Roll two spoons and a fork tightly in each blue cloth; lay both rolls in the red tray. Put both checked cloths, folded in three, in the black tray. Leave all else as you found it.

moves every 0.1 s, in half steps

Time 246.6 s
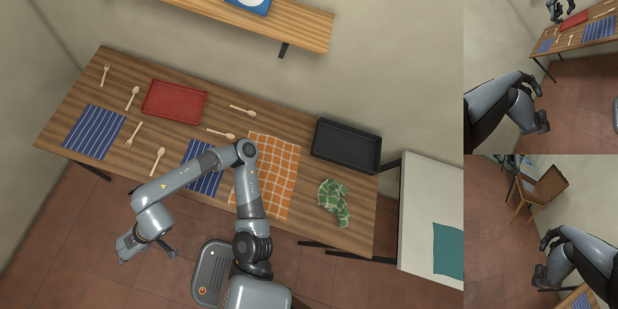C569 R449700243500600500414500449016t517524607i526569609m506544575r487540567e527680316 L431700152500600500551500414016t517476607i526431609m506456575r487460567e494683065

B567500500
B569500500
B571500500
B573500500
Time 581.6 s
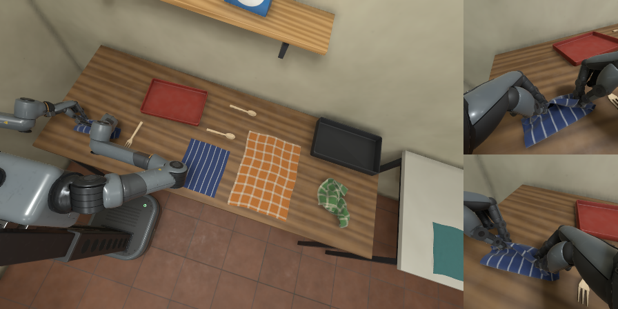C569 R375770374449586497530522593000t516540624i524550625m506548625r486543556e471724307 L352766384539590480473490404000t516462625i524449625m506452625r486457556e246686345

R511498495515490491500e511490488 L499504484511500498500
R511498495518490491500e513488490 L499504484512500497500
R511498495518490491500e511492488 L499504484512500497500
R511498495514490492500e509494488 L499504487511500498500
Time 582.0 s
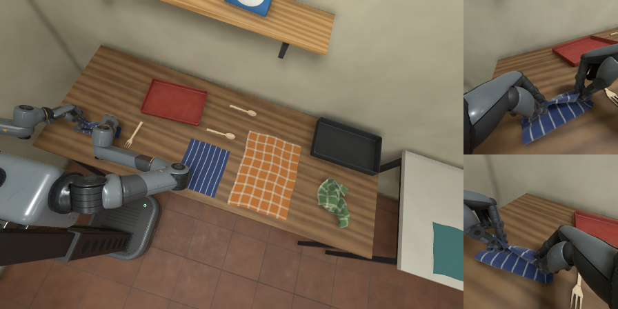C569 R378769373455589505523506597000t516540624i524550625m506548625r486543556e474722304 L352767380541591488473499404000t516462625i524449625m506452625r486457556e245689342

R510498496510492494500 L498502489508500497500
R505500497508494495500 L500502493506500499500
R503500498505496497500 L500504496
R504500500 L499502498502500499500
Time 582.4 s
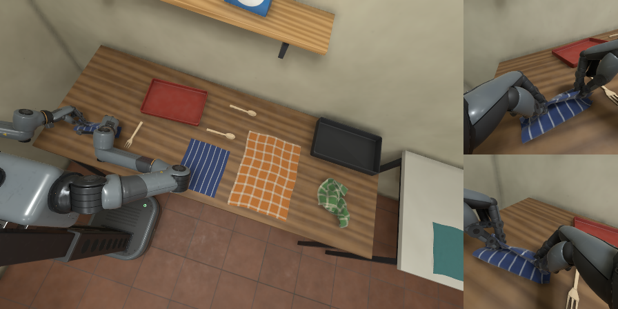C569 R379769373458590507519501598000t516540624i524550625m506548625r486543556e475721302 L352768379541591492473503404000t516462625i524449625m506452625r486457556e244691341

R503500501502500499500
hold
hold
hold
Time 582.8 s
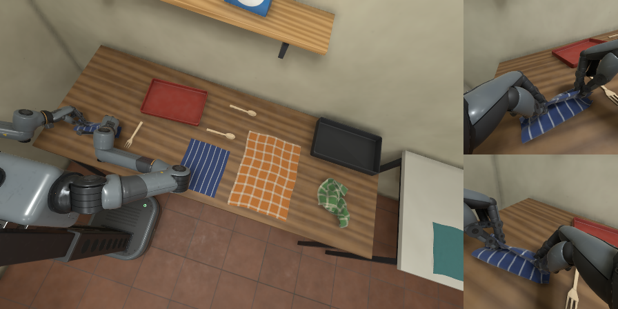C569 R379769373459591508519500598000t516540624i524550625m506548625r486543556e475722302 L352768379542591492473504404000t516462625i524449625m506452625r486457556e244691340

hold
hold
hold
hold
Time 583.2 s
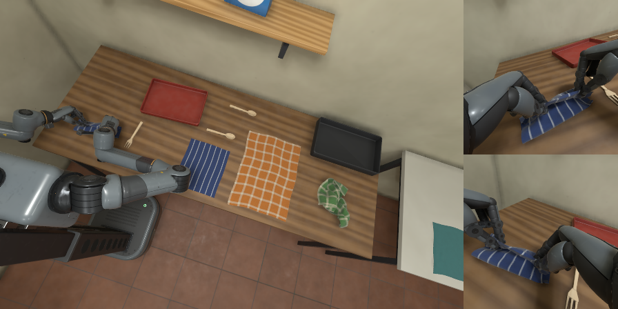C569 R379769373458591508519500598000t516540624i524550625m506548625r486543556e475722302 L352768379542591492473504404000t516462625i524449625m506452625r486457556e244691340

hold
hold
hold
hold
hold
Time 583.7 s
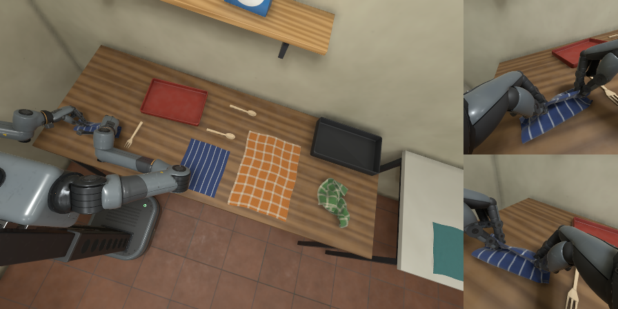C569 R379769373458591508519500598000t516540624i524550625m506548625r486543556e475722302 L352768379542591492473504404000t516462625i524449625m506452625r486457556e244691340

hold
hold
hold
hold
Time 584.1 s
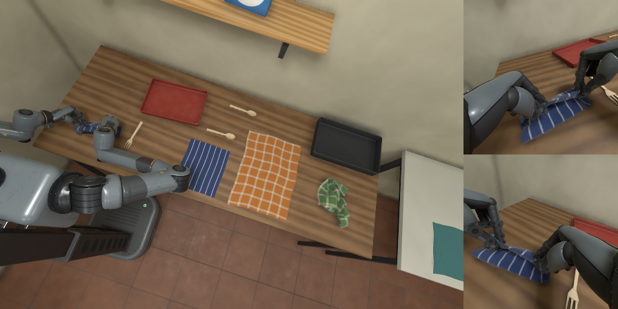C569 R379769373458591508519500598000t516540624i524550625m506548625r486543556e475722302 L352768379542591492473504404000t516462625i524449625m506452625r486457556e244691340

hold
hold
hold
hold
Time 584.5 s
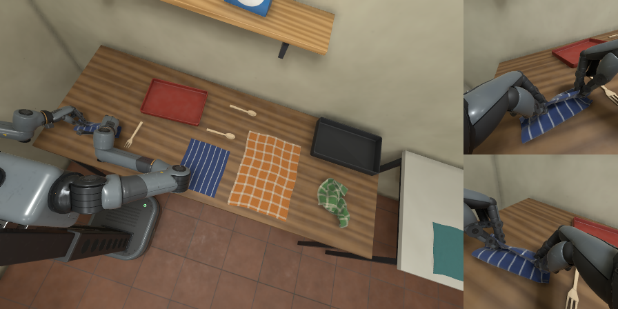C569 R379769373459591508519500598000t516540624i524550625m506548625r486543556e475722302 L352768379542591492473504404000t516462625i524449625m506452625r486457556e244691340

hold
hold
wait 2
R501500502 L501500502 B499500500
R501500506 L501500506 B497500500
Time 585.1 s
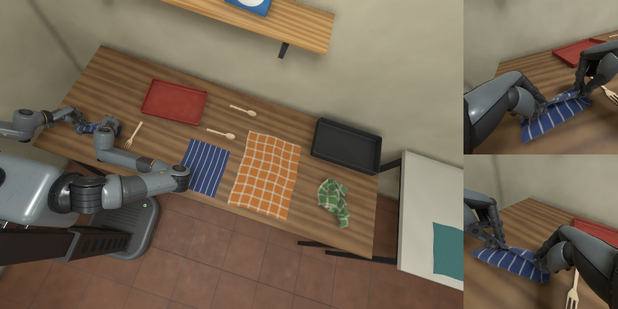C569 R379769373459591508519500598000t516540624i524550625m506548625r486543556e475722302 L352768379542591492473504404000t516462625i524449625m506452625r486457556e244691340

R503500508 L501500509 B495500500
R504500510 L502498511 B494500500
R505498516 L504498514 B492500500
R505498520 L505500520 B490500500
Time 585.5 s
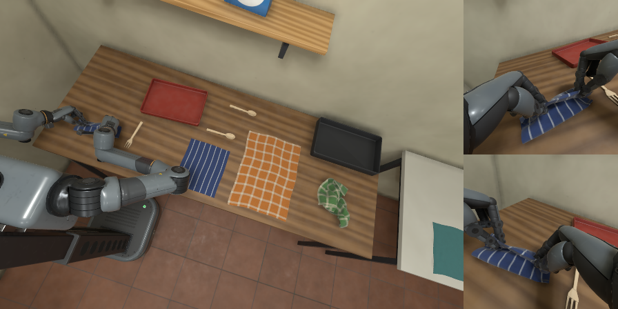C569 R379769373458591508519500598000t516540624i524550625m506548625r486543556e474721301 L352768379542591492473504404000t516462625i524449625m506452625r486457556e244692339

R505500523 L505500523 B488500500
R506500525 L506498525 B487500500
R507498526 L507498526 B486500500
R508498528 L506498529 B485500500
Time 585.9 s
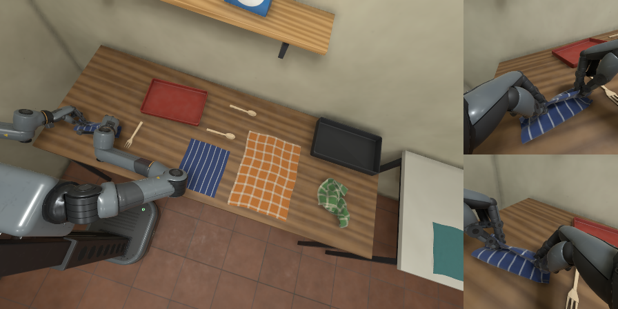C569 R379769373458591508519500598000t516540624i524550625m506548625r486543556e472720298 L352768379542591492473504404000t516462625i524449625m506452625r486457556e245693336

R507500531e499490517 L506500529 B484500500
R507498531 L507500531 B484500500
R507500531 L507500531 B484500500
R507500531 L506498532 B484500500
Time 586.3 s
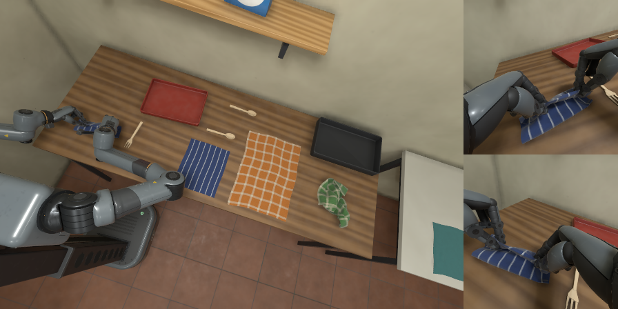C569 R379769373459591508519500598000t516540624i524550625m506548625r486543556e470719294 L352768379542591492473504404000t516462625i524449625m506452625r486457556e245694333

R509500530 L507498531 B484500500
R508498528 L508500528 B485500500
R507498526 L507500526 B486500500
R506500525 L506500525 B487500500
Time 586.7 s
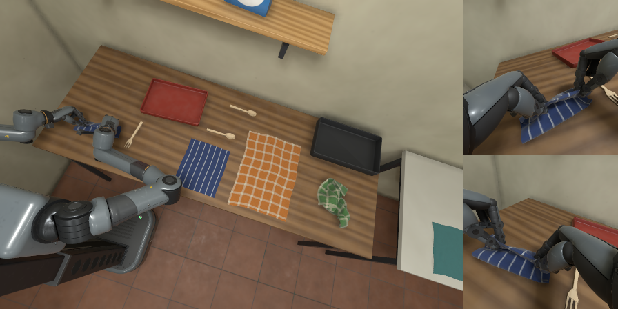C569 R379769373459591508519500598000t516540624i524550625m506548625r486543556e467718291 L352768379542591492473504404000t516462625i524449625m506452625r486457556e246695329

R505500523 L505500523e512494516 B488500500
R505500520 L503500520e510496513 B489500500
R505500516 L502498515 B491500500
R505500511 L502498511 B494500500
